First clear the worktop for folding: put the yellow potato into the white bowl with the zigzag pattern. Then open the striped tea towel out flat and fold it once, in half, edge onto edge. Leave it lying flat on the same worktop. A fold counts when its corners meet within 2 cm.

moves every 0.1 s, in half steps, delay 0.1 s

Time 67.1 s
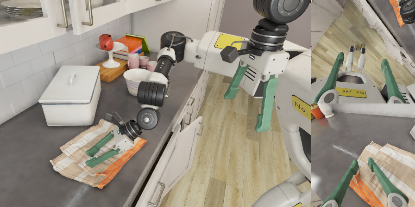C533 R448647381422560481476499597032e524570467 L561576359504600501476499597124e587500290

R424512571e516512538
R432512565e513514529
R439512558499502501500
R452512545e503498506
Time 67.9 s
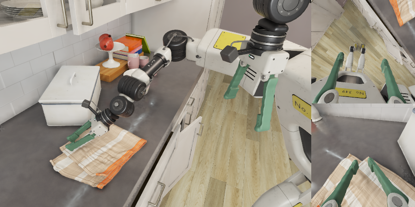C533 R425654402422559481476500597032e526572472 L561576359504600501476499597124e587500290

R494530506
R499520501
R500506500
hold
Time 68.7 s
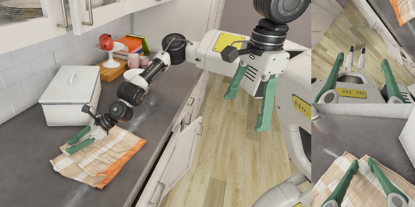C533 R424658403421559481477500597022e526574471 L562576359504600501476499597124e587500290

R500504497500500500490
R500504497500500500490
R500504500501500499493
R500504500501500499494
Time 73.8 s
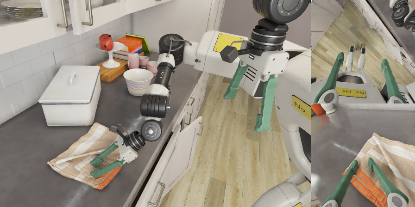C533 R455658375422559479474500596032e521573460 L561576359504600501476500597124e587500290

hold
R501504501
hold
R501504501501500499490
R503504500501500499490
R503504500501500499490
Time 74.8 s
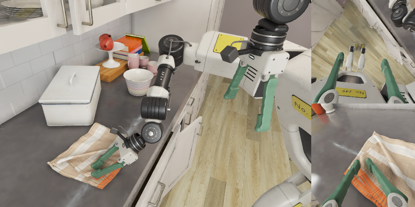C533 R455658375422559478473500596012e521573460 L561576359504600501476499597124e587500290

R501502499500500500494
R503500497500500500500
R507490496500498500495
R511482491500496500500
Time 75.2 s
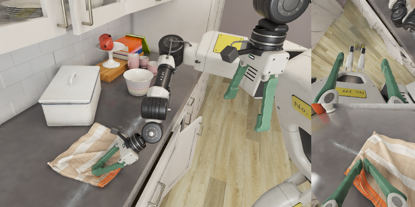C533 R456658375422559478473500596002e521572460 L561576359504600501476499597124e587500290

R517484488500492500500
R521492487500490500500
R515498490500492500500e503502511
hold
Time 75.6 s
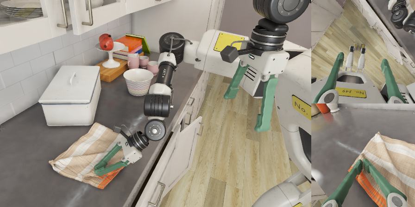C533 R459656372424559474467500595002e522571462 L561576359504600501476499597124e587500290

hold
hold
R499498501500500500538
hold
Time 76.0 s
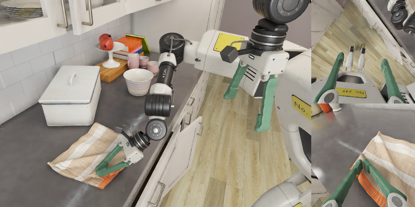C533 R459656372424559473467500594002e522571462 L561576359504600501476499597124e587500290

R500500500
hold
hold
hold
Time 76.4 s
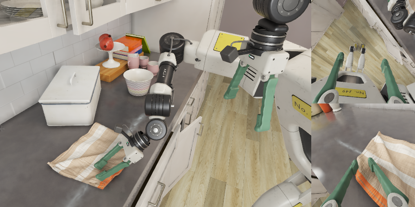C533 R459656372424559473467500594040e522571462 L561576359504600501476500597124e587500290

hold
hold
R501478499
R501454499
R503446503
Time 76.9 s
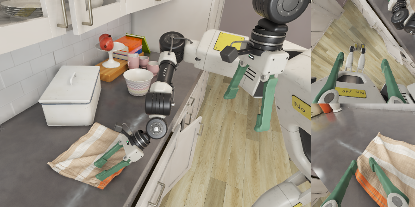C533 R460650372424559473467500594040e522568462 L561576359504600501476500597124e587500290

R502454507
R500474506
hold
hold
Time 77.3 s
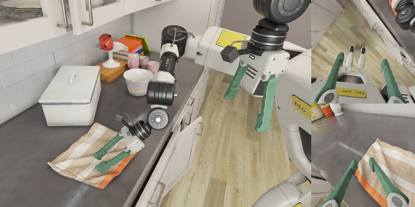C533 R460645373424559473467500594040e523564464 L561576359504600501476500597124e587500290

R500500500
R500500506500500500460
R494498527500502500500e508504527
R487500554500504500500e519504543
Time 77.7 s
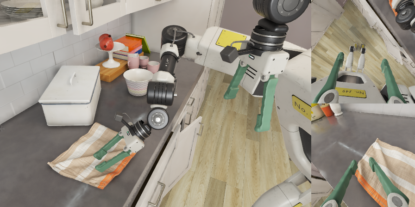C533 R459645375424559474467500594039e524565466 L561576359504600501476499597124e587500290

R481500581500506497500e528500563
R477498597500508497500e534504577
R476496607501510499500
R476498609500510500500
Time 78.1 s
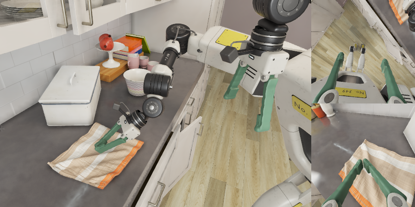C533 R454644398423560479474500596000e531565480 L561576359504600501476499597124e587500290

R476498609500508500500
R474498608500508497500e548506568
R473496607500508497500e548506560
R476502604501508499500e545508551
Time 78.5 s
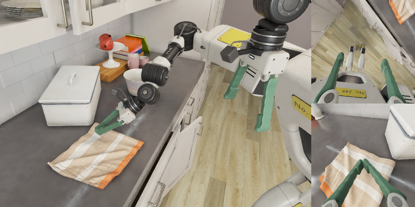C533 R449644418423561483479500598000e541566495 L561576359504600502476499597124e587500290

R479514585500506500500e536512540
R483530567500504500500
R488536544
R492536528e501500501
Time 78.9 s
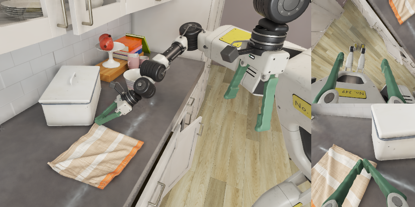C533 R445649433423562485481500598000e547568501 L561576359504600501476499597124e586500290

R497534514e496498496
R500532506e494506494
R501534501e493512493
R500530503e493508493
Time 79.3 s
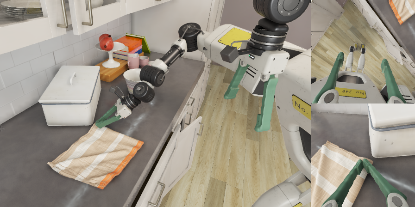C533 R445656435423562485482500598000e546569500 L562576359504600501476499597124e587500290

R500520503e496504496
R500506500e497498497
Re499498499
hold
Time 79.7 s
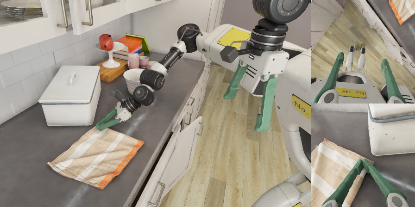C533 R445659435422561485482500598000e545569500 L561576359504600501476499597124e587500290

hold
R499474499
R501446496
R519430477500500497500
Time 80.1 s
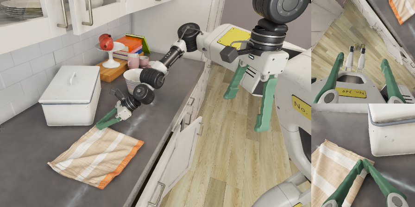C533 R445653435422561485482500598000e546567500 L561576359504600501476500597124e587500290

R540432458501500493500
R551438446503498491500
R552446442503498491500e491468483
R547458448e485468478
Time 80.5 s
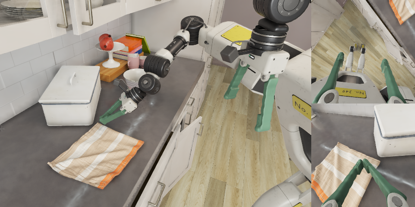C533 R455640425426565485480500598000e546559499 L561576359504600501476500597124e587500290

R539468459503500494500e484472476
R522480477e488482483
R507494490e494494492
Re500496497
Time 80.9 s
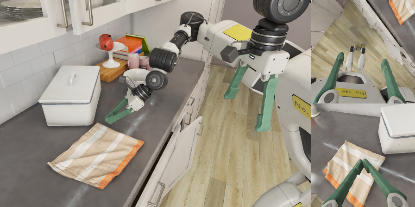C533 R460635419427567486480500598000e544555496 L562576359504600501476499597124e587500290

R500502500
hold
R503498500500500500540
R518486501500500497540
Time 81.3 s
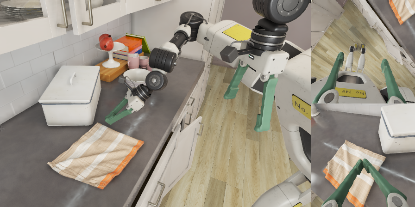C533 R460635419427567486480500598000e543555496 L561576359504600501476499597124e587500290

R540472502500502497540
R557456502500502494540
R567450503501502493540
R569448503501504493540
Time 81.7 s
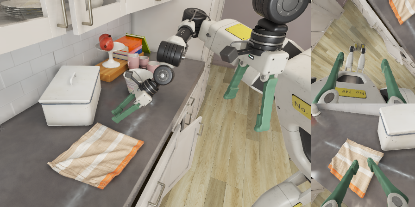C533 R471627420429569486481500598044e547549498 L561576359504600501476500597124e587500290

R568450504501504493540
R558456503501502493532
R547466503501502493500
R526480502
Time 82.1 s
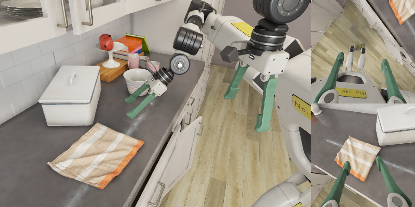C533 R485617420432573488483501599090e551542498 L561576359504600501476500597124e587500290

R508494500
R500500500
hold
hold
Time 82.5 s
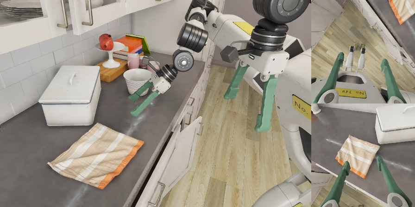C533 R485617421433573488483501599090e551541498 L561576359504600501476500597124e587500290

hold
hold
hold
hold
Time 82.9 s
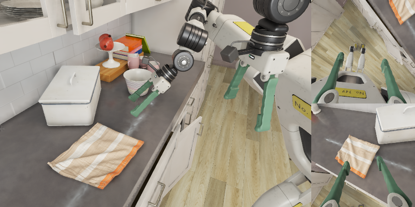C533 R485617421433573488483500599090e551540498 L561576359504600501476499597124e587500290

hold
hold
hold
hold
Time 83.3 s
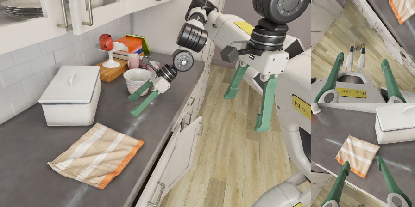C533 R485617421433573488483500599090e551540498 L561576359504600501476500597124e587500290

done
